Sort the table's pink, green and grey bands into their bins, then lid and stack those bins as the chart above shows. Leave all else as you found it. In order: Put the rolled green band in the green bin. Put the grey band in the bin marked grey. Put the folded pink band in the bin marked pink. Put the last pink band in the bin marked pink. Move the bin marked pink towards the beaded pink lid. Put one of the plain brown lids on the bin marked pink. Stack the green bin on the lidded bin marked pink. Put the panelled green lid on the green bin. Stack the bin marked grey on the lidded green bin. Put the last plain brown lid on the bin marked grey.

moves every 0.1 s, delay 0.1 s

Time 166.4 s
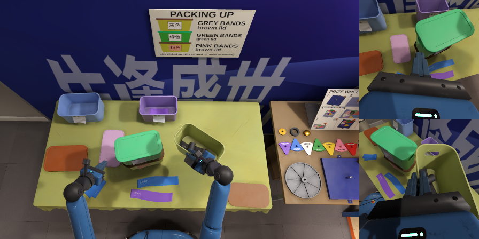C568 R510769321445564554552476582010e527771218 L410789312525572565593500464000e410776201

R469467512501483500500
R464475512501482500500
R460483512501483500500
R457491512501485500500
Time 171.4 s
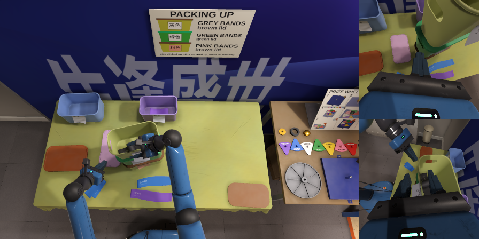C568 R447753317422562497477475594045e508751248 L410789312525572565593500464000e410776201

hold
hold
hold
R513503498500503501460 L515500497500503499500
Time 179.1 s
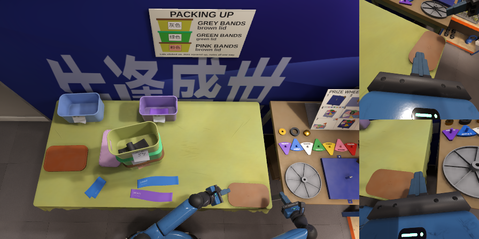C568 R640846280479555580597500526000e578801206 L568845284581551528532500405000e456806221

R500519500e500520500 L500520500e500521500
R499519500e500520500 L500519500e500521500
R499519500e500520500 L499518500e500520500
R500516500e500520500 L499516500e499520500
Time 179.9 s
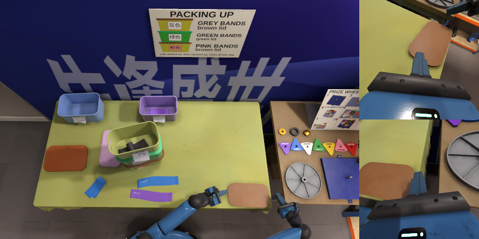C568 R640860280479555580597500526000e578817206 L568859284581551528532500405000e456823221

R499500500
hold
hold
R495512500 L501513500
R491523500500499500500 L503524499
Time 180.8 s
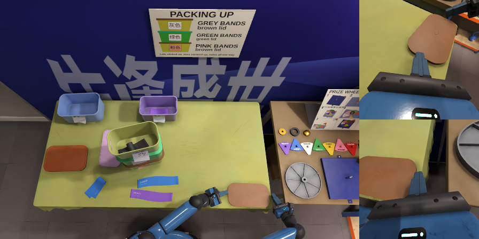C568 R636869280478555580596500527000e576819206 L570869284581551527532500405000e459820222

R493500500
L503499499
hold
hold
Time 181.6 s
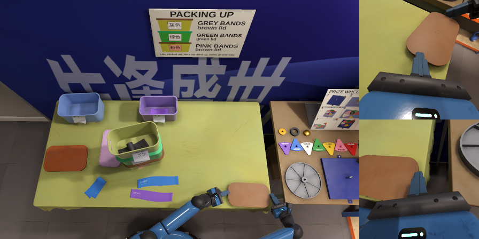C568 R634867280479556581597499525000e572822205 L572867284581552528533500406000e461819223

R496491500 L503488499
R496497501
hold
hold
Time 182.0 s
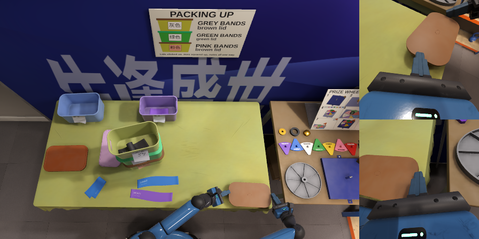C568 R634863280480556581597499525000e572822205 L572863284581552528533500406000e460820222

hold
hold
R496498500 L504495499
R496494500e500493501 L504491499e502492500
R496489500e501486501 L503486499e502485501
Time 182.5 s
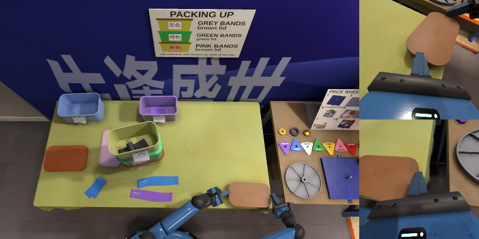C568 R634862280480556581597499525000e572822205 L572863284581552528533500406000e460820222

R496484501e501482501 L503481499e502481501
R496481501e500481501 L503478499e502480500
R496477500e500480501 L503474499e502479500
R496474500e500479500 L503472499e501478500
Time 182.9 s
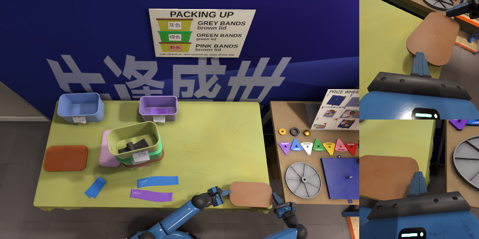C568 R634855280479556581597499525000e572815205 L572856284581552528533500406000e460813222

R496476500e500479501 L504473499e502478500
R496479501e500479501 L504476499e502478501
R496480501e500479501 L503478499e502478501
R496480501e500479501 L503478499e502478501
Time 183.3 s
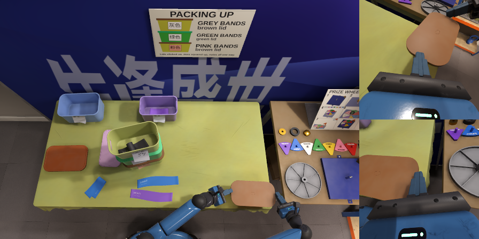C568 R634845280479556581597499525000e572806205 L572845284581552528533500406000e460804222

R496480500e500479501 L503477499e502478500
R496479500e500479501 L503476499e502478500
R496480500e500479501 L503477499e502478501
R496479501e500479501 L503477499e502478501
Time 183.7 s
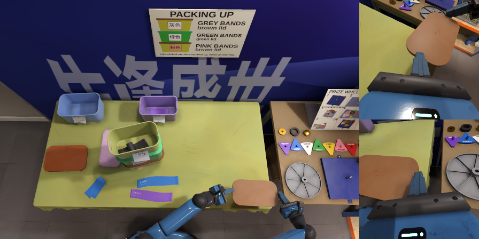C568 R634836280479556580597499526000e572797205 L572836284581552528533500406000e460795222

R496480501e500479501 L504478499e502478501
R496480501e500479501 L504477499e502478500
R496481500e500479501 L503478499e502478500
R496480500e500479501 L503477499e502478500
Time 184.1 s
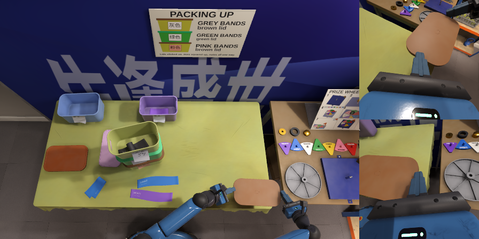C568 R634826280479556581597499525000e572788205 L572827284581552528533500406000e460785222

R496479500e500479501 L503477499e502478500
R496479501e500479501 L504477499e502478500
R496480501e500479501 L503478499e502478500
R496480501e500479501 L503477499e502478500
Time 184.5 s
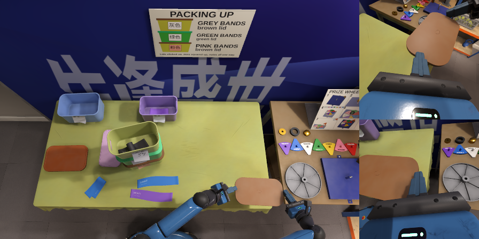C568 R634817280479556581597499525000e572778205 L572818284581552528533500406000e460776222

R496479500e500479501 L503477499e502478500
R496479500e500479501 L504476499e502478500
R496480500e500479501 L504477499e502478500
R496480501e500479501 L503477499e502478500
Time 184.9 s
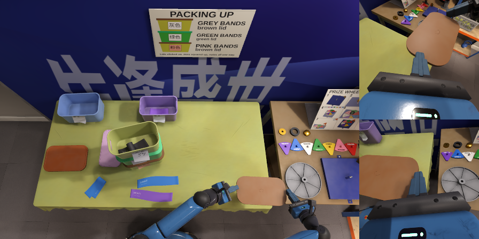C568 R634809280479556580597499526000e572769205 L572810284581552528533500406000e460767222

R496482501e500479501 L503479499e502478501
R496485501e501479501 L503483499e503477501
R496490500e501484501 L504488499e503483501
R496495500e500493501 L504492499e502491501
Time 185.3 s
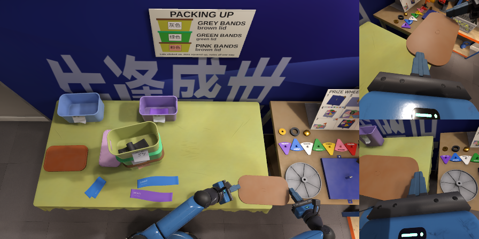C568 R634801280479556581597499525000e572760205 L572801284581552528533500406000e460758222

hold
hold
hold
L503497499
hold
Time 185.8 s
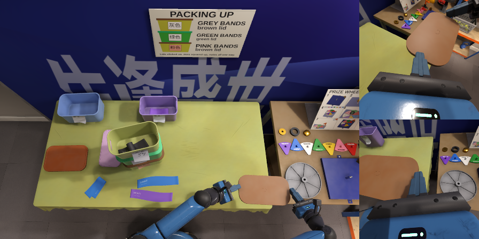C568 R634799280479556581597499525000e572758205 L572799284581552528533500406000e460756222

R489495502 L497492500
R479485506500498501500 L486483502500499499500
R466477510499496502500 L473474504500498499500
R456471512500496502500 L463468505501498499500
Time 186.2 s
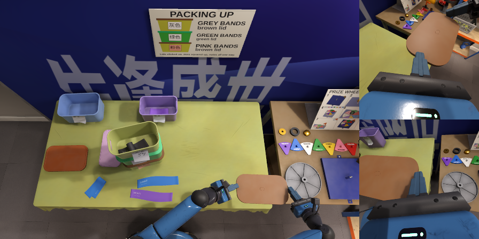C568 R630795282479556580596499526000e569760205 L567795285580552529534500406000e457758221

R451469514500496501500 L458467506500497499500
R449470514500495501500 L456469507500497499500
R448474515500495501500 L455472508500497499500
R447477515500496502500 L455476508500497499500
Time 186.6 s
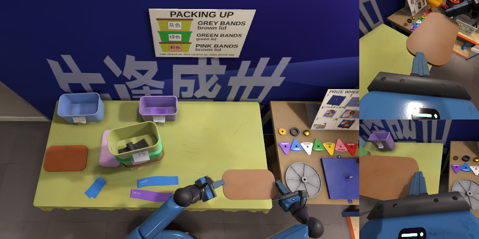C568 R610782287475556579595499531000e557767205 L547782288579552533538500408000e444766216

R446479515501495502500 L454478508500497499500
R445480515501495502500 L452479509500497499500
R444481515500495501500 L451481509500497499500
R443482515500495501500 L451481509500497499500
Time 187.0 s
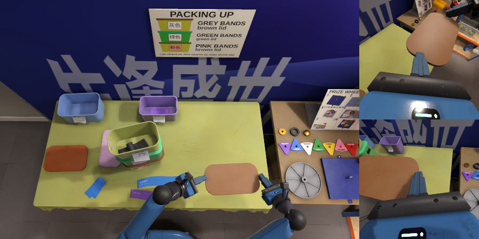C568 R588773294472556578594499535000e547771204 L526773292577552537542500409000e434771213

R443482515500495502500 L451481509500497499500
R444482515500495502500 L452482508500497499500
R445482515 L453482508500497499500
R444483515501496501500 L452482509500497499500
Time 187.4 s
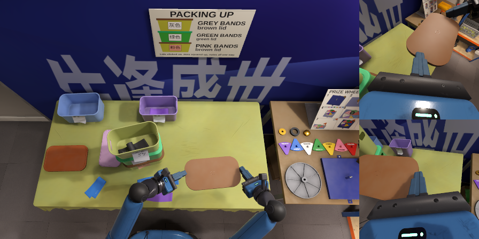C568 R566766300468556576592499539000e539773205 L503766296576552540547500412000e425773210

R444482515501495501500 L452482509500497499500
R444481515500495502500 L452482509500497499500
R444482515500495502500 L452483509500497500500
R444483515500495502500 L452483509500497500500
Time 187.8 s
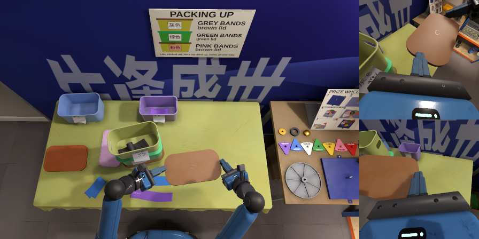C568 R543758307465556575590499543000e533773207 L481758300574551544551500414000e420774210

R443485515500495501500 L452485509500498499500
R442487515501495501500 L451489509500497499500
R442492515501495502500 L450493509500497499500
R441497514500495502500 L450497509500497499500
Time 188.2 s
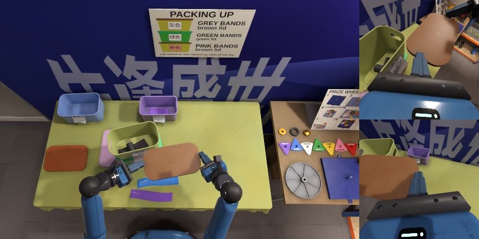C568 R521753314461556573588499547000e528772212 L459753304572551547554501416000e414773213

R447501513500496501500 L456501508500497500500
R456502510500497501500 L465503506
R470502506500497502500 L478503504500499499500
R485501502 L493502502
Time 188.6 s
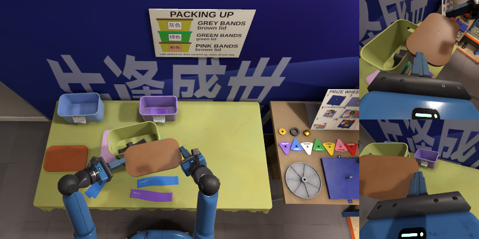C568 R501754319459556572586499550000e523772216 L440754307570551549557501418000e409772215

L502500500
hold
hold
hold
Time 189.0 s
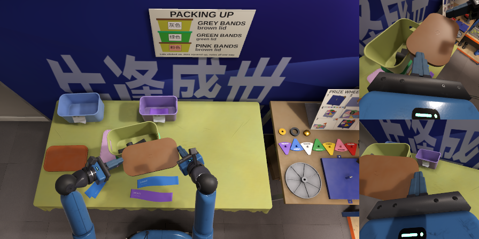C568 R500754320458556571586500551000e522772216 L438754307570551550558500418000e408772215

hold
R484499509502498501500 L492499509502500500500
R472499520504498502500 L480499519504499500500
R462499528505498502500 L470499528505499501500
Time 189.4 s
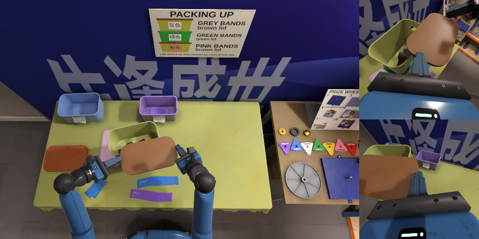C568 R497754323457554572586499551000e521771217 L435754310570551551558502418000e407772216

R457499532506498502500 L465500532506500501500
R460500529509498503500 L469501529509500501500
R468503523511498504500 L476504522511499502500
R480507515510498504500 L488507515510499502500
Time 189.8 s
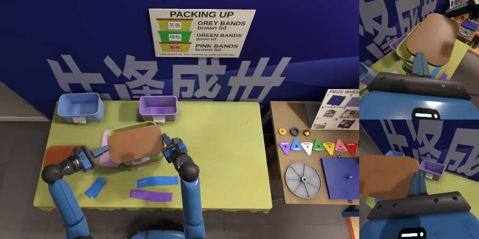C568 R483754334456547577585496552000e517769222 L422754321568547556558511419000e402769223

R490509510507499503500 L498509511507500501500
R494507509504499502500 L502507510
R494503511 L502504512501500500500
R493501512 L501502513
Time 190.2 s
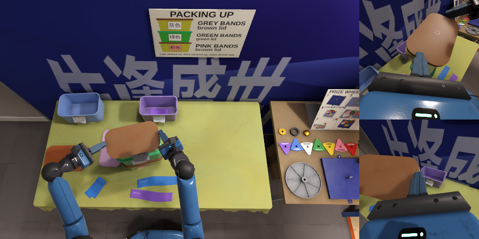C568 R479758341454537581585493552000e515769221 L417757327567543561558521421000e401769224

R492501511499499501500 L501501512
R493502507496499500500 L501502508496500498500
R495503502493499499500 L503504503493500497500
R496504500491499499500 L504505501491500497500
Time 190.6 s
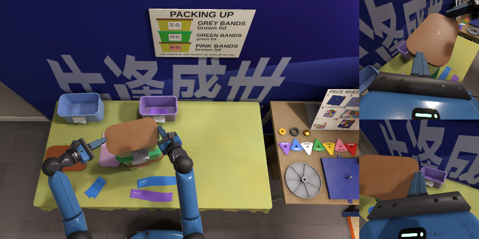C568 R477759345455539580585493552000e515767225 L416758332567544560559519421000e400767227

R496504500490498499500 L505506501491501498500
R496505500490498498500 L504506501491501498500
R496506500491499498500 L504506501491500497500
R496505498494499500500 L504506499494500497500
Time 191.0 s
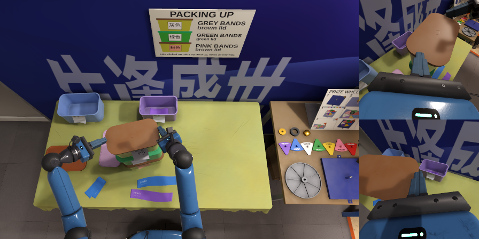C568 R477761346456552573585498553000e514765231 L416761332568550553559505419000e399765231

R496504496497499500500 L504506497497501499500
R496504497498499500500 L504506497
L504506499498500500500
hold
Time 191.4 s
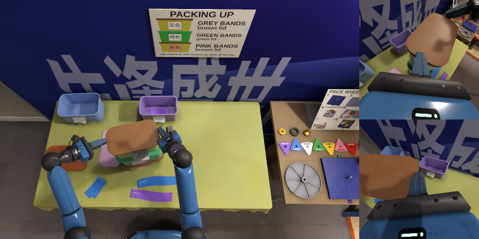C568 R478762345457555572585499552000e514764232 L416761331569550551559502419000e398764232

hold
hold
hold
hold
R496495499 L504497499
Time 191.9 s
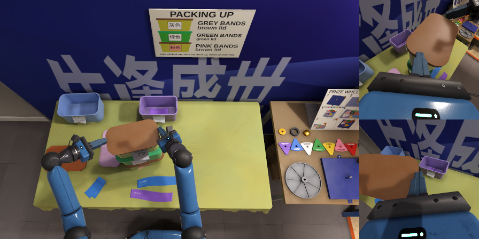C568 R478762345457555572585499552000e514764232 L416761331569550552559501419000e398764232

R498488497 L506490497
R507486488 L515488490
R518489477 L526489478
R526492469 L534491469
